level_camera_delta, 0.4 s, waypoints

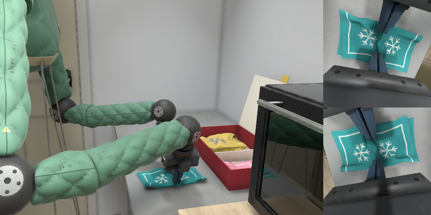R 56 485 868, -10 95 29, 95 0 32, 2. L 33 484 941, 10 95 -29, -95 0 -31, 2. Base. Camera 506, 0 26 97, 100 -1 0

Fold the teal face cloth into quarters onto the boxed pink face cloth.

R499474500500500500501 L499475501500501500501 B500500500
